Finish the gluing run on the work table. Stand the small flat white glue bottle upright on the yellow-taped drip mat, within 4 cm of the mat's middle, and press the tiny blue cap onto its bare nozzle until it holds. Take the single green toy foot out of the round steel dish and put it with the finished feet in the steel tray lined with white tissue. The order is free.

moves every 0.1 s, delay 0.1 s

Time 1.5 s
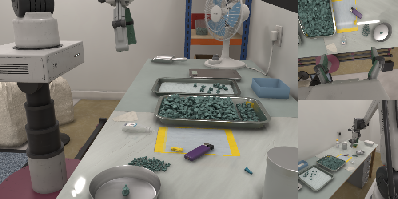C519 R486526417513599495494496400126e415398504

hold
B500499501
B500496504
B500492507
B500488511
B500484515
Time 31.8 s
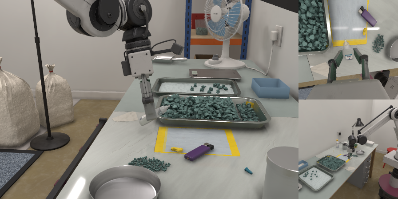C519 R500567419521596482500482402035e404447361

R513497497500501477500
R513498497501500476500
R514497497502500476500
R515498497502499476500
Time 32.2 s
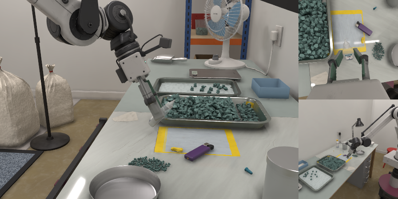C519 R504567418547586482493483402035e399445361

R515498497503499477500
R515499497503498477500
R515499496504497477500
R516499496504497477500
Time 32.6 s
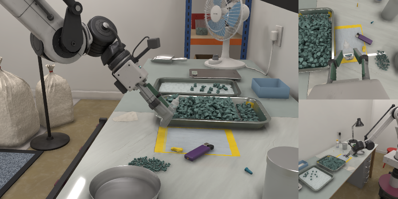C519 R510566417570570486491489401035e398445362

R516499496504496478500
R516499496503496479500
R516500497503496481500
R516501497503496483500
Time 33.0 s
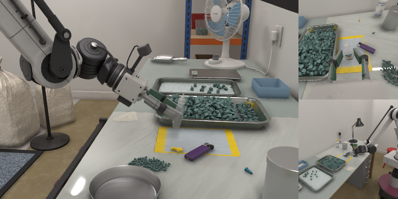C519 R515566416586550492493495400035e402447365

R517504496502496486500
R517509496502497489500
R513514497
R508518498
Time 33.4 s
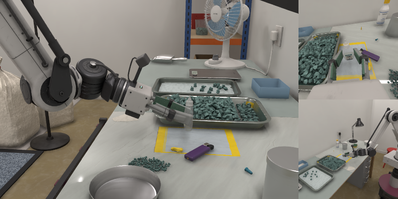C519 R521567414593536497497499400035e408453368

R502517499500500499500
R501514500
hold
R500503500
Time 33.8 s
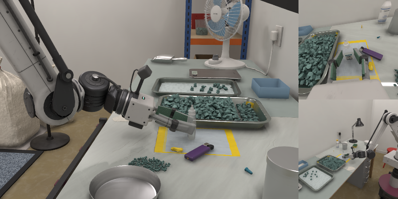C519 R522573414594534498498499400035e413458371

hold
hold
R500501500500500501514
hold
R500501500
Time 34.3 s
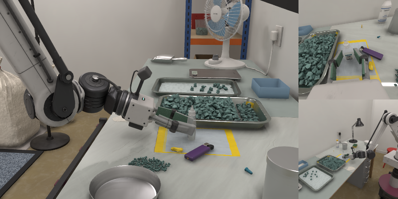C519 R522573414594534498498499400040e413458372

hold
hold
hold
hold
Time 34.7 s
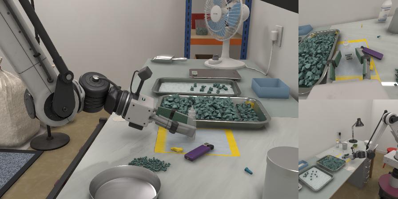C519 R522573414594534498498499400049e413458372

hold
hold
R492497500
R483493500
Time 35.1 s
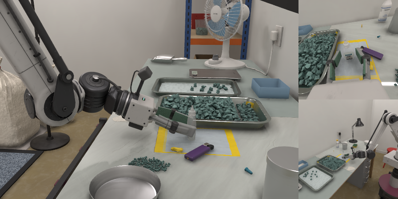C519 R522573414594534498498499400049e413458372

R476484500
R477474498501501501500
R485462494503504505500
R494455490506508509500
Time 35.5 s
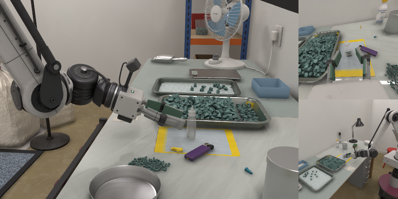C519 R515567414594535497497500400049e408453370

R503456486508511513500
R508462485509513515500
R512468483509514515500
R514472482509514515500
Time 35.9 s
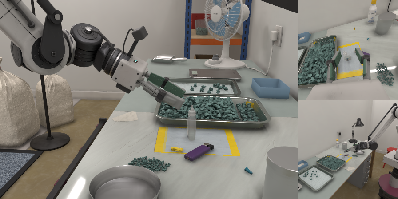C519 R516553409586550489483508402049e396442358

R517476479509515515500
R519480478509515515500
R521484477508515515500
R521488476508515515500
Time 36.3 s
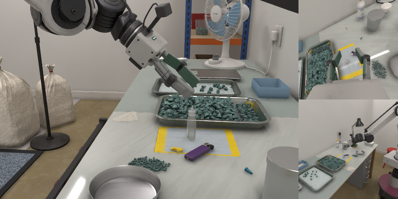C519 R522544402572567481464514408049e393438351

R522492476508515515500
R523497475509515515500
R524501475509515515500
R524506476509515515500
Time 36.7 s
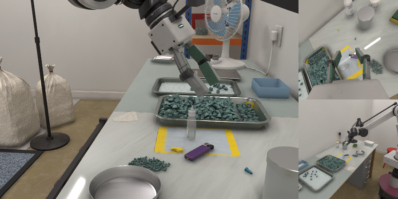C519 R529542393555581477445514418049e397439348

R523510476510514515500
R522514477510514515500
R521517478510514515500
R521521480511513515500
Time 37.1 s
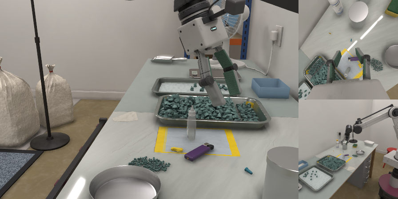C519 R537545385535591480429512430049e407444347

R519524481511512515500
R517526482511511515500
R514527485511510515500
R512528487511509513500
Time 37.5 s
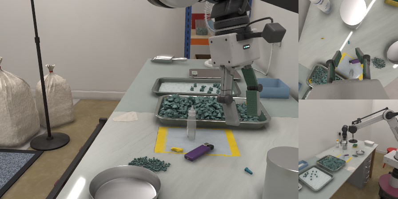C519 R544554378515598489418506443049e420451346

R511530489509508511500
R509532491507506509500
R506532494505504506500
R503529496
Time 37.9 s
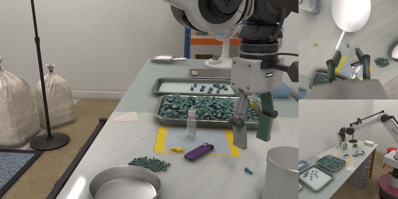C519 R547564375502600499413501451049e430460343

R501523498
R501517500
R500510500
hold
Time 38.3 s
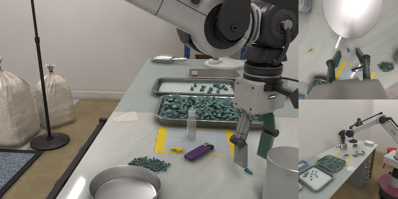C519 R548572374500600500412500452049e435464343

hold
hold
R500505500500500500468
R501510500
R501515500
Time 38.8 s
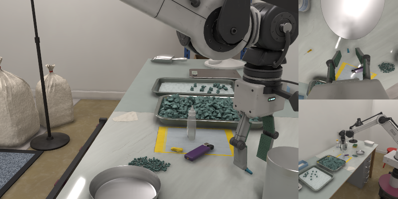C519 R548573374500600500412500452049e435464343

R501516500500501500500
R500513500
R500510500
hold
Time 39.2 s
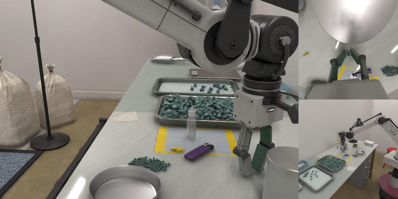C519 R548578374500600500412500453017e437466344

hold
hold
R500501500500500500483
hold
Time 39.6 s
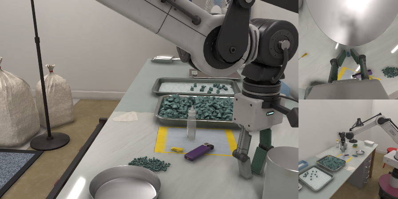C519 R548579374500600500412500453017e437467344

hold
hold
hold
hold
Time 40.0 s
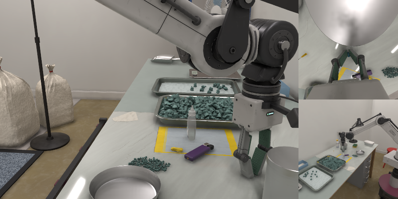C519 R548580374500600500412500453007e437467344

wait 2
R500492501
R499483502499500500500
R496474506496498498500
R494472510493497494500
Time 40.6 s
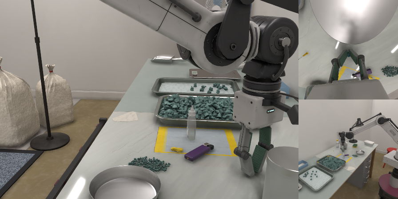C519 R548578374500600500412500453007e436466344

R492474514488496490500
R492479514485495487500
R491483515484494485500
R491485515484493484500
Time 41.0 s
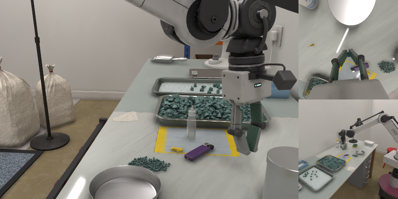C519 R546568378510599488414502449007e429460347

R491486515484493484500
R491486515484493484500
R491487515485493483500
R490487515486492483500
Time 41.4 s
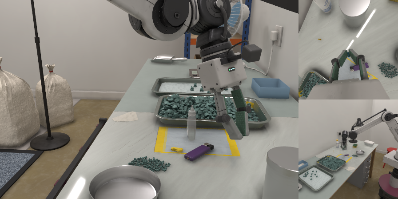C519 R543563383530591471420508441007e421455353

R490488515487491482500
R490489515487491482500
R490489516487491482500
R490490516487491482500
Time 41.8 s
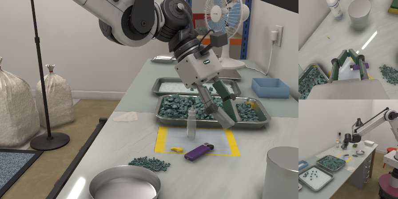C519 R539559388551577462429513431007e414451357

R489490516488490482500
R489491516488490482500
R489490516489490482500
R489491516489490482500
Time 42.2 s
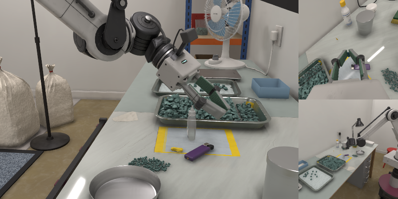C519 R536555394571557459441516421007e410450361

R488491516489490482500
R488492516489489482500
R488492517489489482500
R488493517489489482500
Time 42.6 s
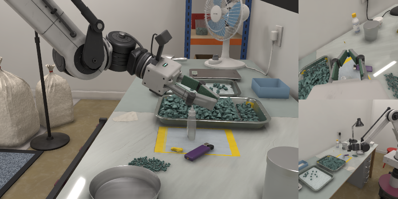C519 R532552400586535462455517412007e408451365

R489494517489490483500
R489495517489490483500
R489495515489491485500
R488496516490492486500
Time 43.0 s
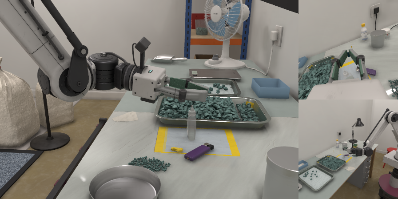C519 R528550406595511471470512406007e410455371

R488499517492492489500
R488504518494493491500
R491510514496495494500
R494516509
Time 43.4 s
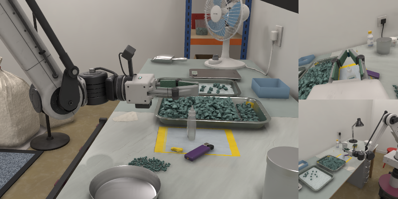C519 R524549411598496479479506402007e412460376

R498517504
R499514501
R500508500
R500504500
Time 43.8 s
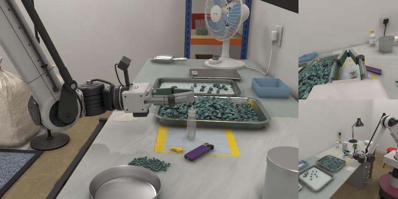C519 R522554414598491482483504402007e415465380

hold
hold
hold
R500501500500499500500
R500502500500497499500
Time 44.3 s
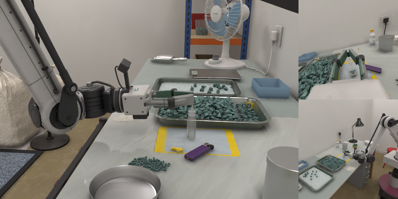C519 R522555414598491482483504402007e415465380

R500503500
hold
R500502500
R500503500
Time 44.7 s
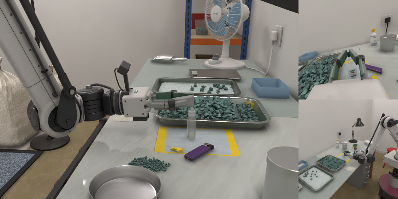C519 R522556414598490485485504401007e416466380

R500503500
R500503500
R500502500
hold
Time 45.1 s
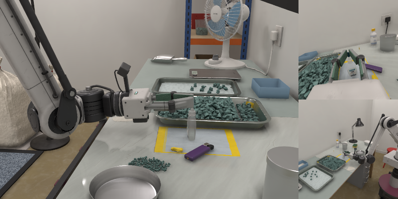C519 R522557414598490485485504401007e416467381

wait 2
R500502500
R500503500
R500504500
R500505500
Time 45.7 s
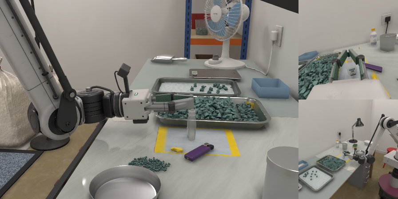C519 R522558414598490485485504401007e417467381

R500506500
R501507500
hold
hold
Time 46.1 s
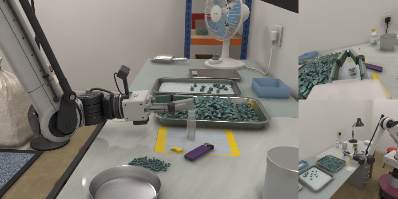C519 R522558414598489485486504401007e418468382

R501505500
R501503500
R501501500
R500499500
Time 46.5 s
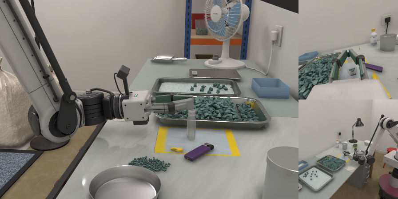C519 R522558414598489485485504401007e417468382

R500498500
R500497500
hold
hold
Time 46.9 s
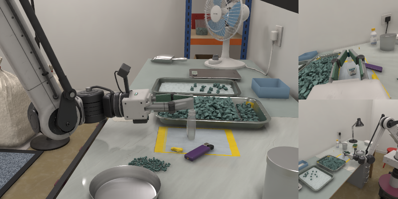C519 R522558414598491485485504401007e417467381

hold
hold
R500502500
hold
R500503500
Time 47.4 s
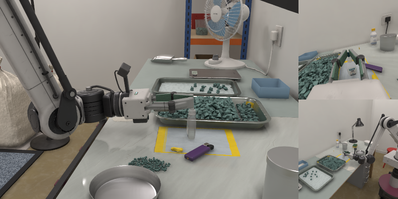C519 R522558414598491485485504401007e417467381

hold
hold
hold
R500500500500500500534
hold
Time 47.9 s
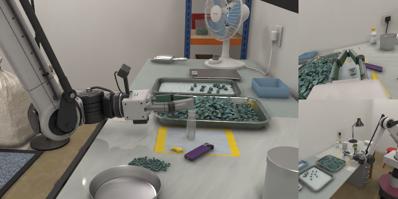C519 R522558414598490485485504401007e417467381

hold
hold
hold
hold
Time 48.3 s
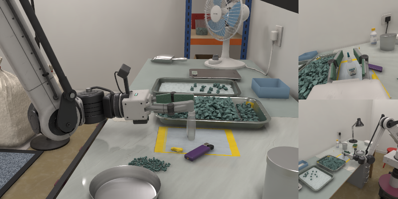C519 R522558414598490485485504401041e417467381

R496500500
R490499501
R482495503500500501500
R475490504500500503500
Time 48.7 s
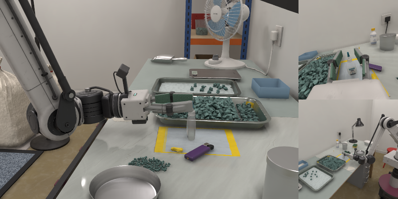C519 R521558414598490485485504401041e416467381

R473484504501500507500
R476481503501500513500
R480478503502500518500
R483476502502501521500
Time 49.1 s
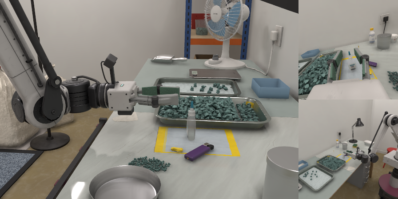C519 R513554416599496485485504401041e408459379

R484475503502500521500
R485476502502500521500
R487477502502500519500
R488479501501500518500
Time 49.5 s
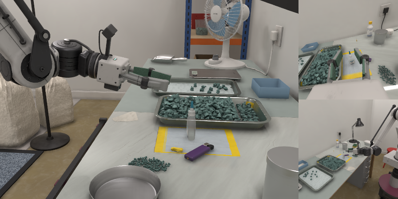C519 R507545417596523485483503401041e394444365

R490481501501499516500
R492483501501499514500
R493484501501499512500
R494486501501499510500
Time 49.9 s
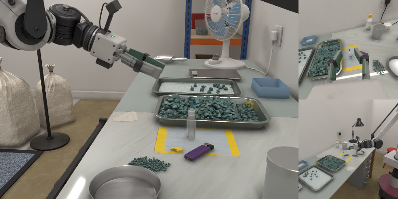C519 R503538417589543485483501401041e384437354

R494487501501499508500
R494488501501499505500
R495491501500499503500
hold
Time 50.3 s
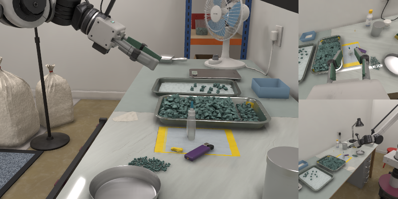C519 R501533417584552487484500401041e379434349

hold
hold
hold
hold
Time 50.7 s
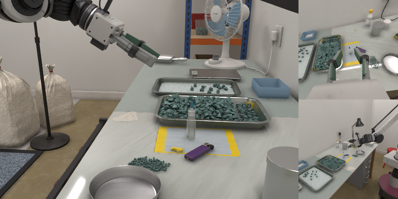C519 R500532418584553487485500401041e378433348

hold
hold
hold
hold
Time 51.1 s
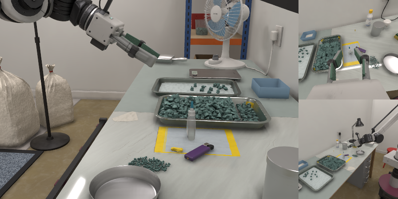C519 R500532418584553487485500401041e378433348

hold
hold
hold
hold
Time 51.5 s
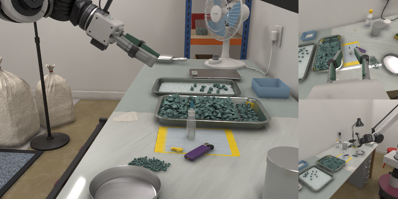C519 R500532418584553487485500401041e378433348

done
